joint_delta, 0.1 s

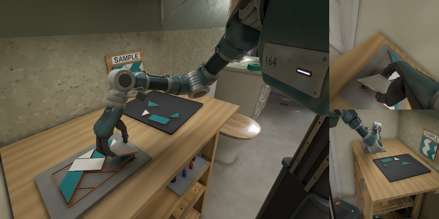R joints 20 35 -28 107 54 -80 -20, 465 -115 69, -13 -8 -99, 57 81 -14, 44, tips 15 16 124, 24 76 125, 6 76 125, -10 43 56, -22 42 51. Torso joints 812. Base. Camera 294 263 424, 3 -87 -49, -100 -2 -1

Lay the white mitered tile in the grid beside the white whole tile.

R564465456436534477412485t501513498i500493499m500494499r500499500l501500500 B500500500
